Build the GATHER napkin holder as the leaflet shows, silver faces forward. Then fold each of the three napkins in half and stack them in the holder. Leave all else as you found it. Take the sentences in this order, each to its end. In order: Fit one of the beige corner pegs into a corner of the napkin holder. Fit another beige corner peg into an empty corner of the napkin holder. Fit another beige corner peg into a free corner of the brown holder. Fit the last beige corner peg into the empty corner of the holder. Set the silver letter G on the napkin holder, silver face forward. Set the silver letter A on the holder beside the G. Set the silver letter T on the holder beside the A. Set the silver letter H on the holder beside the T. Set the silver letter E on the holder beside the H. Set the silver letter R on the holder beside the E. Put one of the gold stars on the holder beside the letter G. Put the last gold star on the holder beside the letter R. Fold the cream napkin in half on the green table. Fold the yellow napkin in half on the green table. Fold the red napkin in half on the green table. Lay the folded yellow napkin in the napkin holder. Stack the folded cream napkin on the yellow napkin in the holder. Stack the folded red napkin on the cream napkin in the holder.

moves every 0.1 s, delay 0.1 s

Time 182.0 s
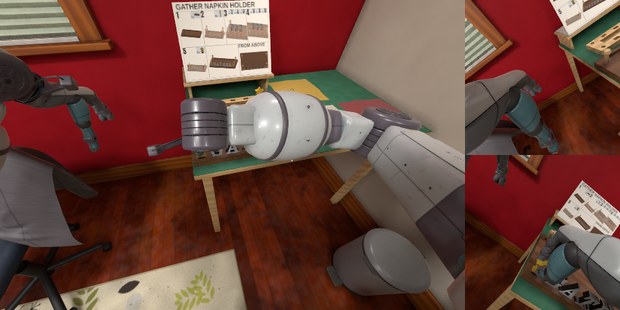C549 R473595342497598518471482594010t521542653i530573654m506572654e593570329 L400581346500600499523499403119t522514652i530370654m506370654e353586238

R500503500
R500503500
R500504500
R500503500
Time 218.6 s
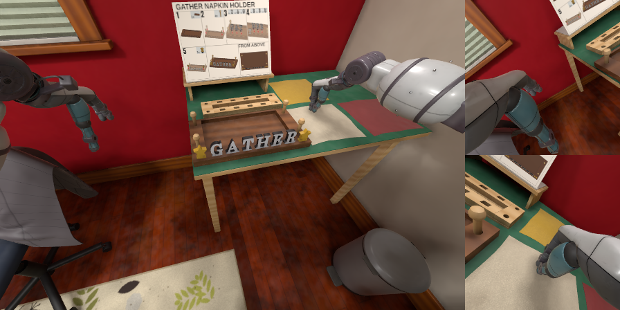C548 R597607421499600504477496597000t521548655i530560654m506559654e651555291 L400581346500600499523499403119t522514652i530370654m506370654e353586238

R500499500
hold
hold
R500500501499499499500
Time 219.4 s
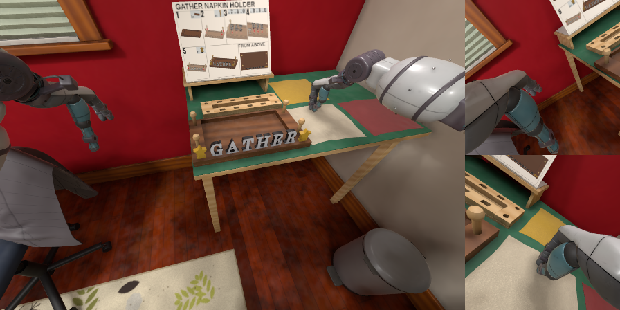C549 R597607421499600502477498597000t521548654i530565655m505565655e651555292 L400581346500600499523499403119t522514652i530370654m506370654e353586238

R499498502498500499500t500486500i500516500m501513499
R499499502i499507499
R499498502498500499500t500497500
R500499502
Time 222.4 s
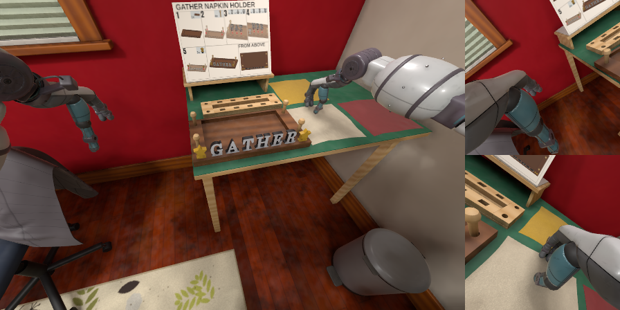C548 R596607423500600499477501597040t521528653i530588655m506588655e649556295 L400581346500600499523499403119t522514652i530370654m506370654e353586238

hold
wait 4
R500505500500499500500i500502501
hold
R500505499501500500500
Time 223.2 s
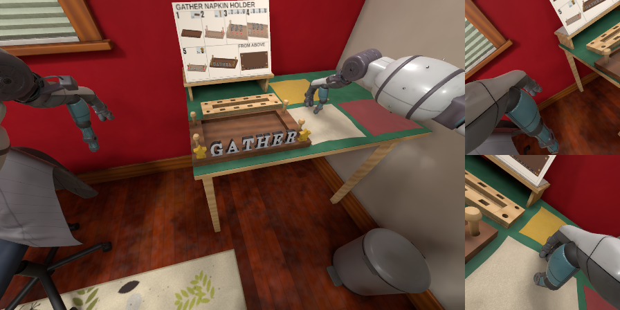C548 R596608423500600500477500597040t521528653i530588654m506588655e649556294 L400581346500600499523499403119t522514652i530370654m506370654e353586238

R500506500
R500506500
hold
Ri500503500
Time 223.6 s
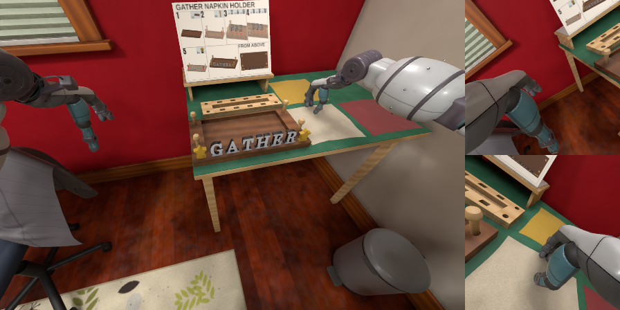C548 R596608423500600501476499597040t521528653i530588655m506588655e649556294 L400581346500600499523499403119t522514652i530370654m506370654e353586238

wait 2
Rt500503500i500497500m500496500
Rt500504500i500496500m500495500
R500505500499500500500t500505500i500495500m500495500
Ri500495500m500495500
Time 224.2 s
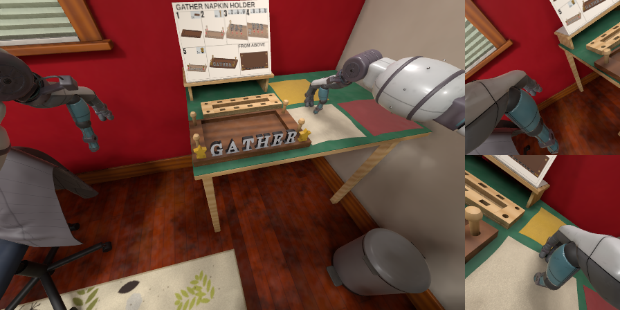C548 R596608423500600501477499597037t521528653i530587655m506584655e649556294 L400581346500600499523499403119t522514652i530370654m506370654e353586238

R500506500t500505500i500499500m500495500
Rt500505500m500495500
Rt500505500m500495500
Rt500505500m500495500
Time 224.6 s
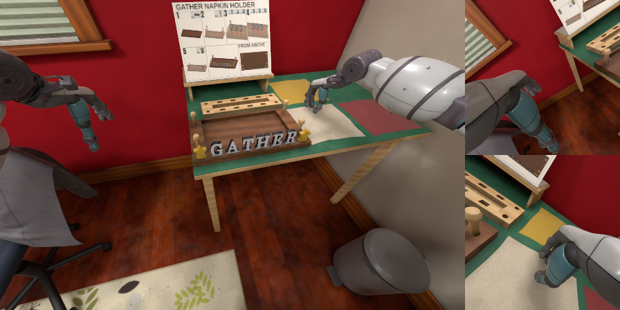C548 R596608423500600501477499597030t521533654i530587655m506579655e649556294 L400581346500600499523499403119t522514652i530370654m506370654e353586238

R500506500499500499500t500506500m500495500
Rt500501500m500495500
R500506501499500500500t500501499m500495500
R500506501499500500500m500494500
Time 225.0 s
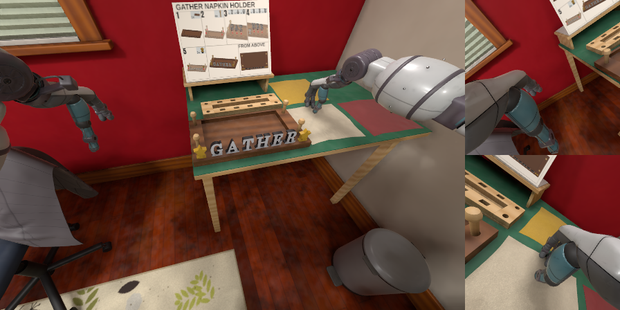C548 R596607423500600500477500597026t521534654i530588655m506572655e649556294 L400581346500600499523499403119t522514652i530370654m506370654e353586238

Rm500494500
Rm500494500
R500505499498500499500m500494499
R500506499t500505499i500496499m500497498
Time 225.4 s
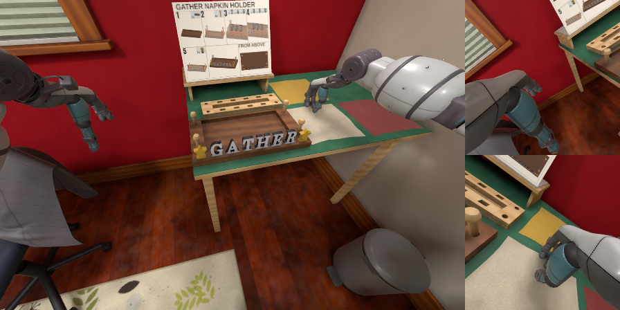C548 R596607424500600500477500597021t521535653i530586655m506566655e649556294 L400581346500600499523499403119t522514652i530370654m506370654e353586238

Rt501517496i500489498m500495497
Rt503526492i500482495m501494496
Rt503524491i500480494m501493496
Rt502515494i500486496m501494498
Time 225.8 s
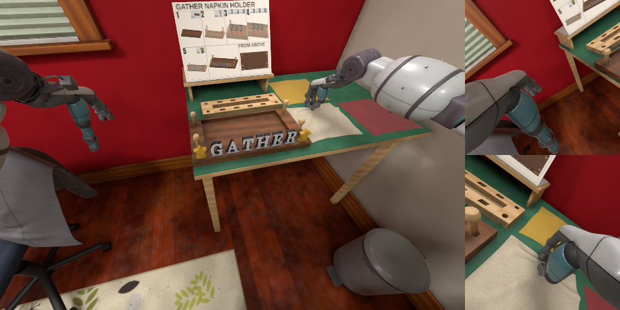C548 R596608423501600499477501597000t523554648i530575652m506559651e648556295 L400581346500600499523499403119t522514652i530370654m506370654e353586238

hold
Rt501511496i500489497m500495498
Rt501513495i500488496m500494498
hold
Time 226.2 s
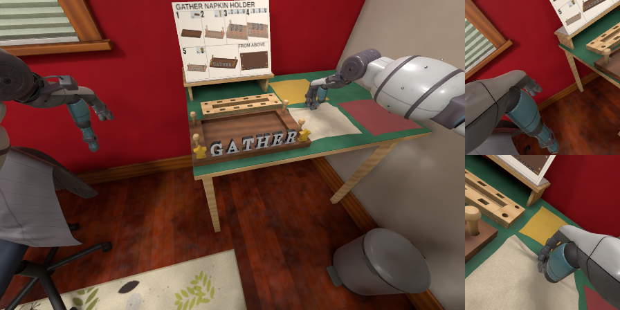C548 R596608423501600499477501597000t524555648i530574652m507556651e648556295 L400581346500600499523499403119t522514652i530370654m506370654e353586238

R500502499t501513495i499487496
R500500498t500514494
R500497498i499486496
R500494499t501515494
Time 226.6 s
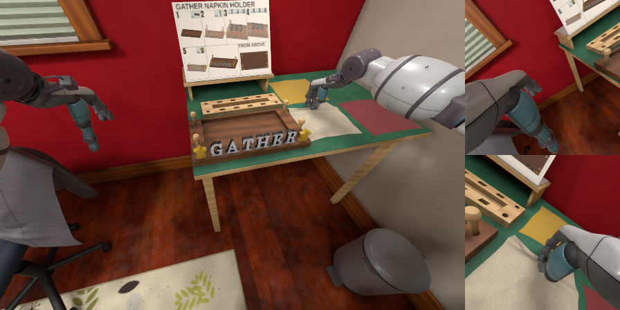C548 R596608423501600499477501597000t524555649i530574653m507554651e648556294 L400581346500600499523499403119t522514652i530370654m506370654e353586238

R500490499i500486495
R500488498i500486495
R500486497t501516493
R501486497i499485495
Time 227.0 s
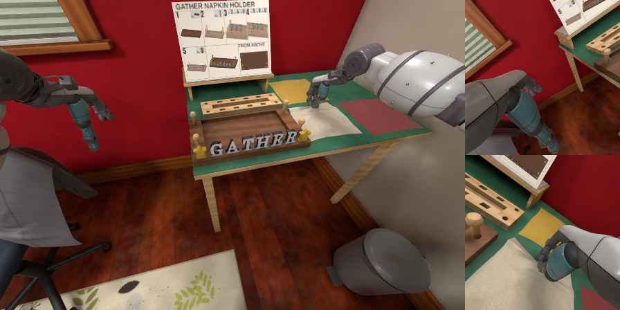C549 R596604422501600499477502597000t524555649i530574653m507554651e649555294 L400581346500600499523499403119t522514652i530370654m506370654e353586238

R502486495
R502486493
R502486491
R502486491
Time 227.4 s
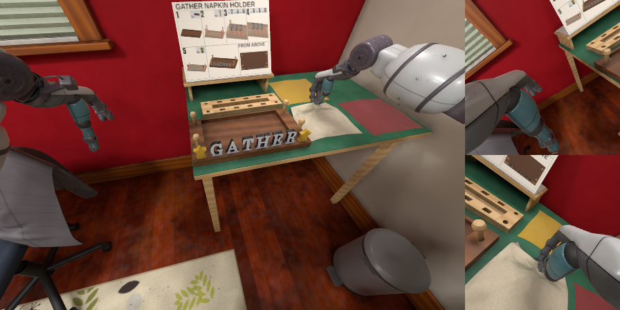C549 R597598420501600499477502597000t523555649i530574654m507554651e650553293 L400581346500600499523499403119t522514652i530370654m506370654e353586238

R503487490
R503488490
R503489490
R502490490
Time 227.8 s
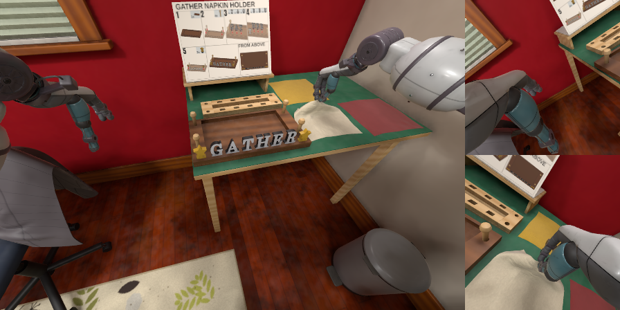C549 R598593416501600499477502597000t523556649i530574654m507554651e653551290 L400581346500600499523499403119t522514652i530370654m506370654e353586238

R502491491
R502492493
R501493494
R501495495
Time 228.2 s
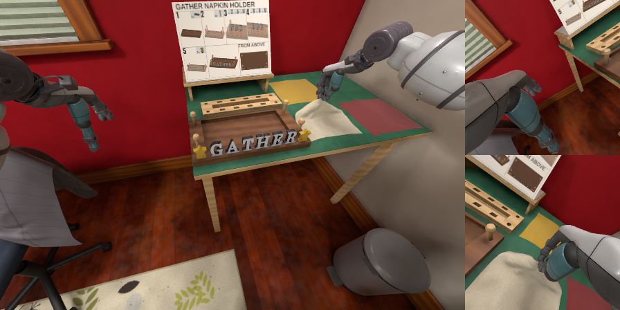C548 R599589412501600499477502597000t523556649i530574654m507554651e655549287 L400581346500600499523499403119t522514652i530370654m506370654e353586238

R501497496
R501498498
hold
hold
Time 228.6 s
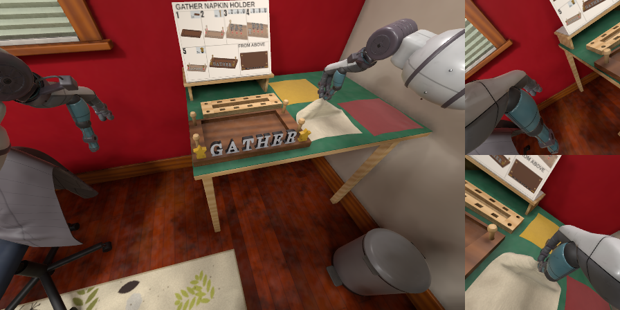C549 R599588411501600499477502597000t523556649i530574654m507554651e656548286 L400581346500600499523499403119t522514652i530370654m506370654e353586238

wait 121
R499501503
R498502505
R498503508
R498503510e495501507
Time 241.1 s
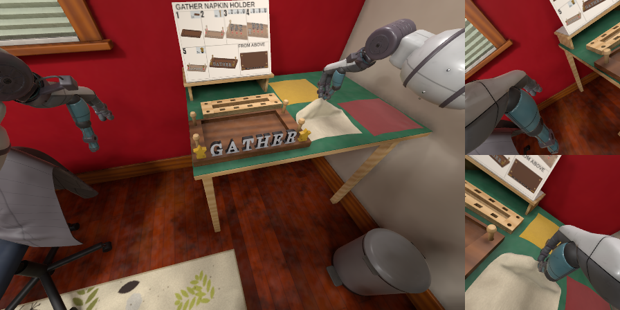C548 R599588412501600498477502597000t523556649i530574654m507554651e655549287 L400581346500600499523499403119t522514652i530370654m506370654e353586238

R497503512e493501510
R496503513e492502511
R496505515
R496507516
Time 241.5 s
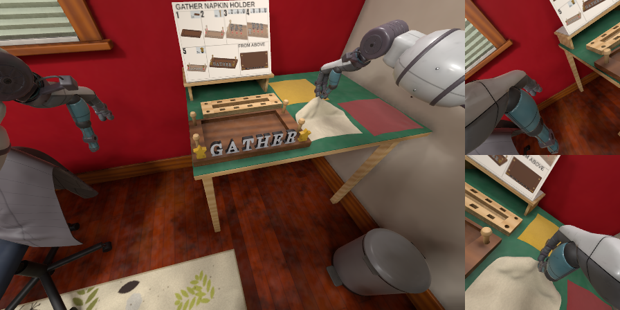C549 R598589416501600498477502597000t523556649i530574654m507554651e652549291 L400581346500600499523499403119t522514652i530370654m506370654e353586238

R496509515
R496510514
R497512513
R498514512
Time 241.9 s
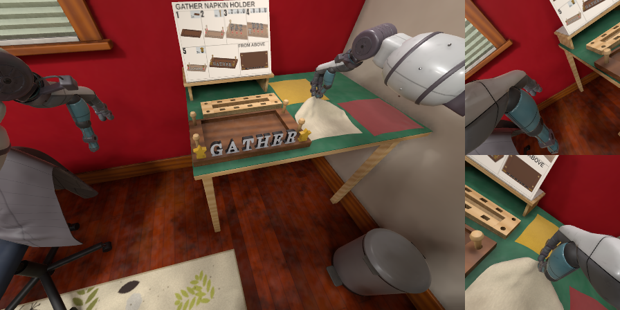C549 R596592423501600498477502597000t523556649i530574654m507554651e648552296 L400581346500600499523499403119t522514652i530370654m506370654e353586238

R497516510
R498516507
R499515504
R500514501
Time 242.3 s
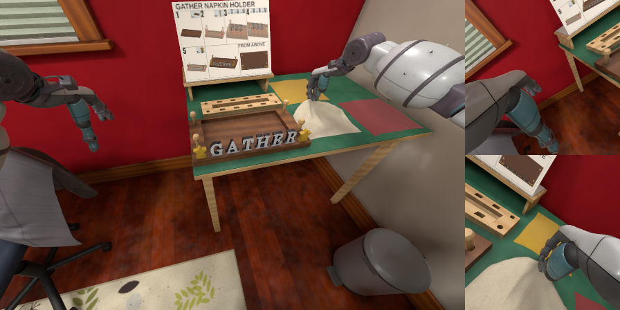C549 R595599427501600498477502597000t523556649i530574654m507554651e645555299 L400581346500600499523499403119t522514652i530370654m506370654e353586238

R501513498
R501512497
R501509497
R500507498
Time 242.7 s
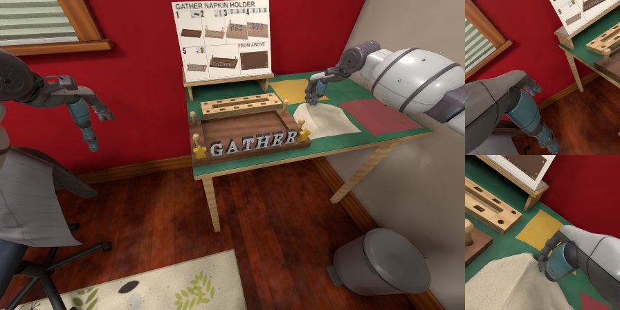C549 R595604427501600498477502597000t523556649i530574654m507554651e645556298 L400581346500600499523499403119t522514652i530370654m506370654e353586238

R500504499
R500502500
hold
hold
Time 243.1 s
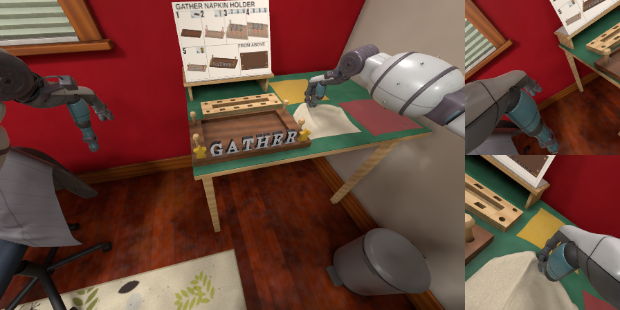C549 R595606426501600498477502597000t523556649i530574654m507554651e646557297 L400581346500600499523499403119t522514652i530370654m506370654e353586238

hold
hold
hold
hold
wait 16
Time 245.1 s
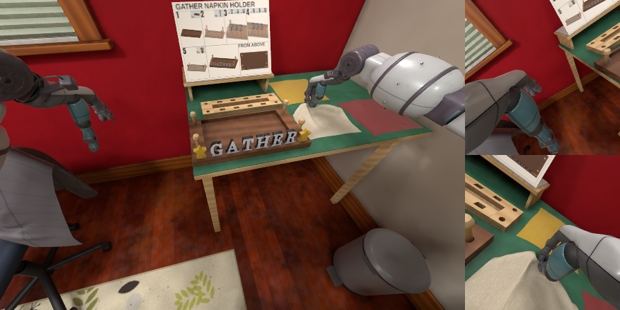C549 R595606426501600498477502597000t523556649i530574654m507554651e646557297 L400581346500600499523499403119t522514652i530370654m506370654e353586238

hold
hold
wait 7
L504498501t500499500i500501500m500501500
Rt500507497i500490496m499505500 L508496503t500496501i500504501m500505500
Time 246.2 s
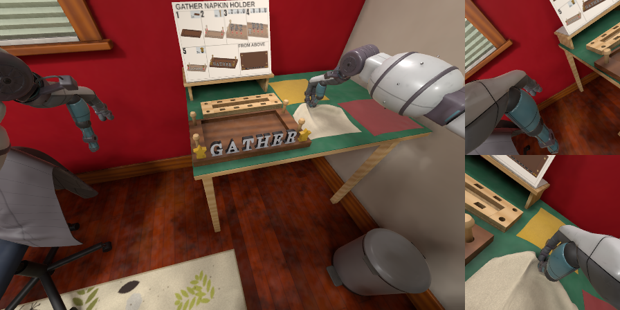C549 R595606426501600498477502597000t523556649i530574654m507554651e646557297 L400581346500600499523499403119t522514652i530370654m506370654e353586238

Rt499488502i500503499m499516503 L512493505t500493501i500507501m500508500
Rt498473505i500513501m499528505 L513492506t500490501i500509501m500510500
Rt498471504i500515501m499528503 L515492506t500489500i500510500m500510500
Rt499482502m500517500 L516491506t500490500i500510500m500511500
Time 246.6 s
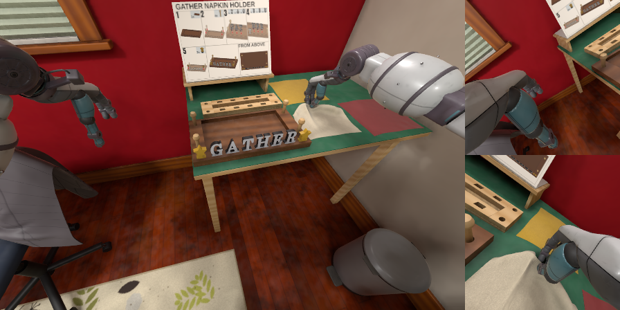C549 R595606426501600498477502597009t522545651i530578653m506570654e646557297 L405578347500600499523499403107t522506653i530379655m506378654e355585243

Rt500491500i500503500m500508499 L518489507t499490500i500510500m500511500
Rt500498500 L520489508t500490500i500510500m500511500
L523488509t500489500i500510500m500510500
Rt500501500 L524488509t500489500i500510500m500510500e506487521
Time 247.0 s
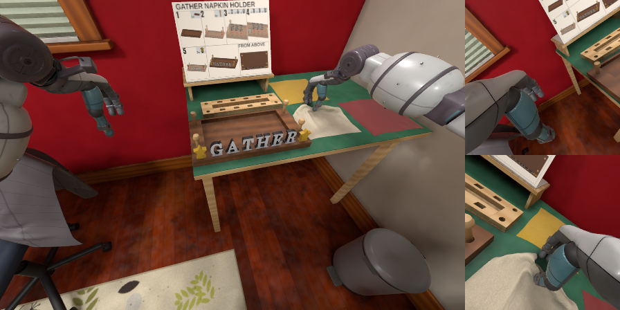C549 R595606426501600498477502597042t521526653i530588654m505588654e646557297 L412574350500600499523499403080t521492653i530392655m506392654e359585251

L526489510t500490500i500510500m500510500e502480519
Rt500501500 L527489510t500491500i500511500m500511500e501476519
R500496500 L529491511t500491500i500506500m500505500e504478521
R500492500500499500500 L530492512t500493500i500506500m500505500e508484522
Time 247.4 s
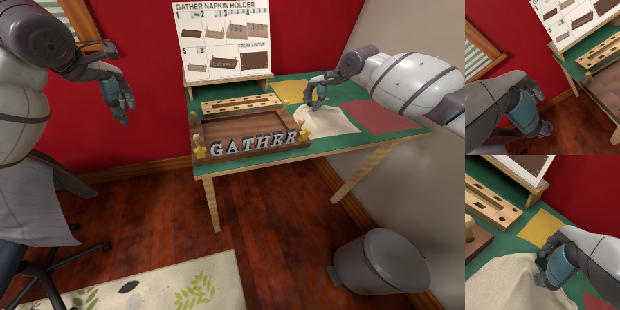C548 R595606426501600498477502597041t521527653i530588654m505588654e646557297 L423570354500600499523499403053t521479653i530406655m506406654e362578260

R500487500 L532494512501501500500t500498500m500504500e509482522
R500485500 L533496512t500501500m500501500e510484521
R500482500500499501500 L532497512t500495499i500505499m500502499e515490522
R501480499 L533498513t500499500i500500499m500501500e519496524
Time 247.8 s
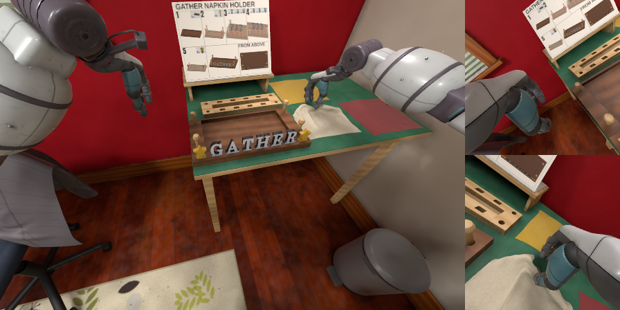C549 R595602426501600498476502597041t522527653i530588654m505588654e646556298 L435567359499600500523500403043t521474653i530412655m506411654e365570270

R505479498501499500500e504490498 L533499513t500498500i500501500e515487522
R508479496501498500500 L533500512t500501500i500498500e513484520
R513478493 L532500512e517490520
R517482490 L532501512i500499500e521498520
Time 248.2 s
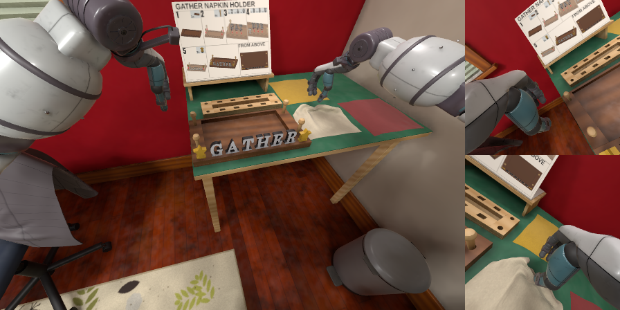C549 R596595426501600499475501597041t522527653i530588654m505589654e647552296 L447567364499600500523500403039t521472653i530413654m506412654e372565279

R520486489500499500500 L531501512501500499500e522499519
R522488488500498500500 L530501512
R523488488 L528500511
R523488488500499501500 L527500510
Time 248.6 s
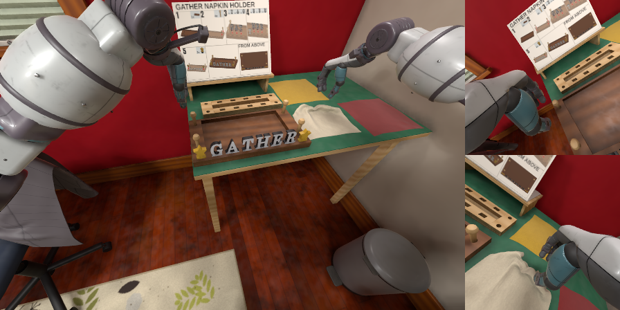C549 R604587422501600500473500596041t521528653i530588654m505589654e652549291 L460567369500600500523500403040t521473653i530412654m506412654e381564287

R521489489500498501500 L525500509
R520490489 L524501509
R518491490500499500500 L522501508
R518491491500499500500 L520501508
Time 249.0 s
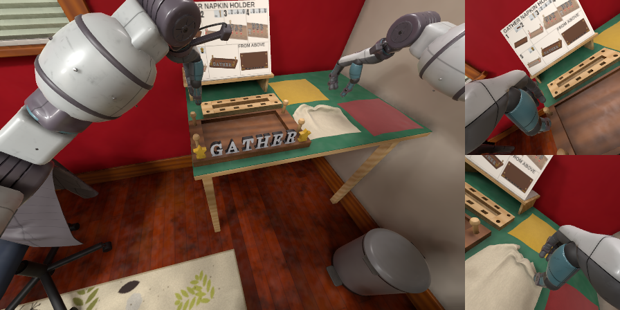C549 R613582416500600500470500595041t521528653i530588654m505589654e656546286 L473567374500600500523500403040t521473653i530412654m506412654e390564294

R515492492 L518500507e513496509
R514493493500499500500 L515500506
R511495494 L513500505
R509496495 L511500504
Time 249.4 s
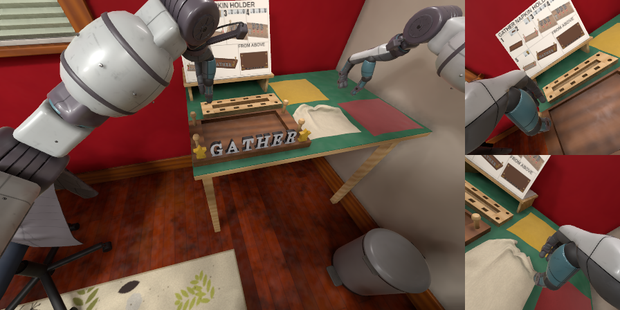C549 R620579413500600501469499595041t521528653i530588654m505589654e659544281 L480568377500600501523501403040t521473653i530412654m506412654e396563298

hold
R502499499 L502500501
hold
hold
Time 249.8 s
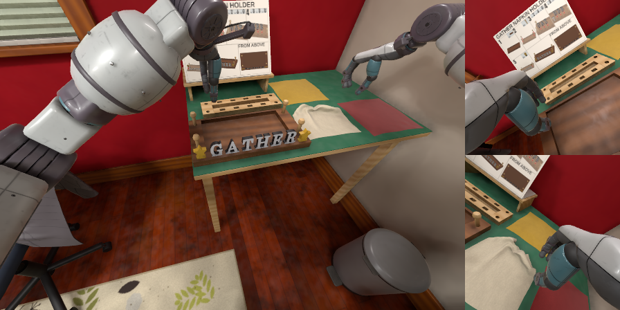C549 R622578411500600500468500595041t521528653i530588654m505589654e660544280 L483568378500600501523501403040t521473653i530412654m506412654e399563299

hold
Le492487499
Le486474499
L500499500e484467499
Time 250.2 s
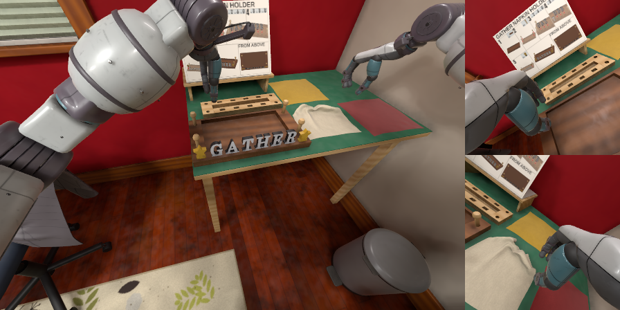C549 R623578411500600500468500595041t521528653i530588654m505589654e660544280 L483568378500600501523501403040t521473653i530412654m506412654e398561299

Le485467498
Le486466497
L500500500e487466496
Le489467496
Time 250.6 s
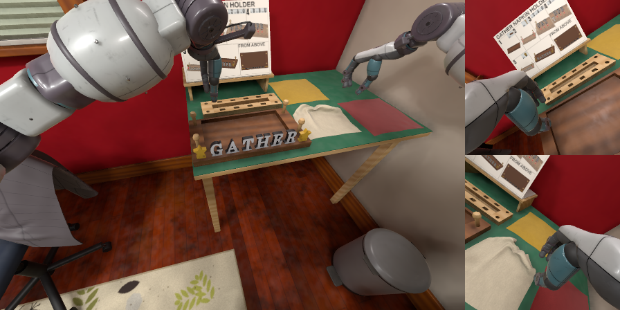C549 R623578411500600500468500595041t521528653i530588654m505589654e660544280 L483568378500600501523501403040t521473653i530412654m506412654e392547299

Le493473497
hold
hold
hold
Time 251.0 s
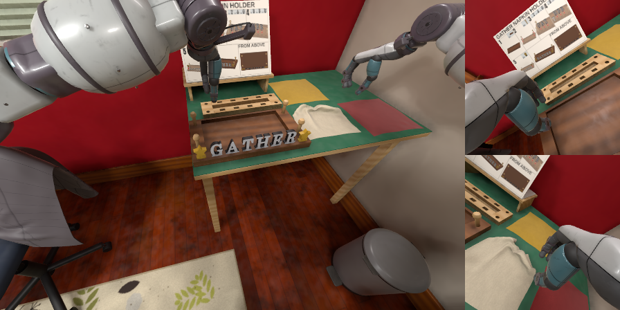C548 R623578411500600500468500595041t521528653i530588654m505589654e660544280 L483568378500600501523501403040t521473653i530412654m506412654e389537298

hold
hold
R499500500
R496500500 B501499499
R493500501500499500500 B501498497
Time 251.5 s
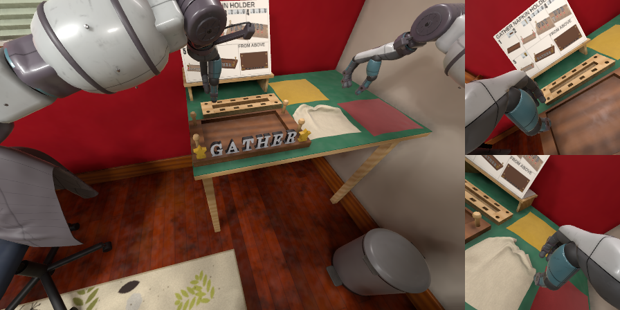C548 R622578411500600500468500595041t521528653i530588654m505589654e660544280 L483568378500600501523501403040t521473653i530412654m506412654e389537298

R489500501 L500500500 B502497495
R485500501500498501500 B503496492
R480500501 B505494490
R476501502500498500500 B506493488
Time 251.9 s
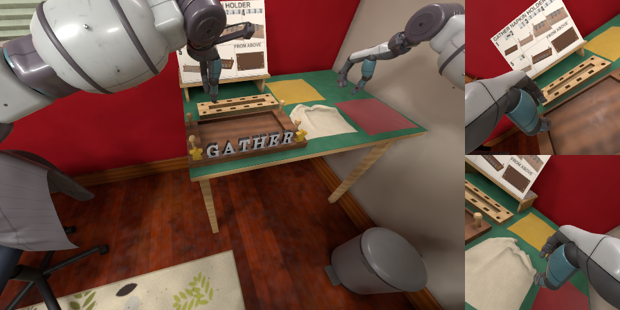C548 R618578412500600501467499594041t521528653i530588654m505589654e659544281 L483568378500600501523501403040t521473653i530412654m506412654e389537298

R472501502500497500500 B507492487
R469500502500496500500 B507491485
R466499501500496500500e493501511 B507490484
R463500501500496500500 B508489482
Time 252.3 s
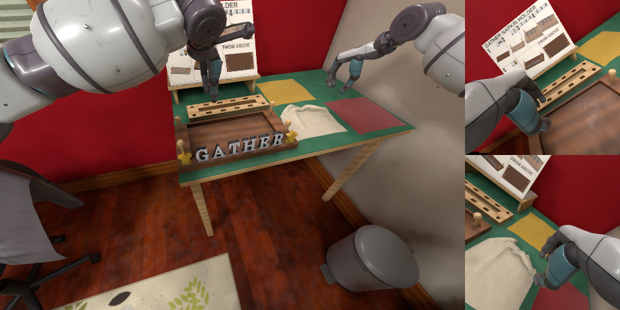C549 R605578412500600501463499593041t521528653i530588654m505589654e656546285 L483568378500600501523501403040t521473653i530412654m506412654e388537296

R460500500500496500500 B509488480
R458501500500496501500 B510487479
R456501499500496501500 B510487479
R455500498500496500500 B510487478
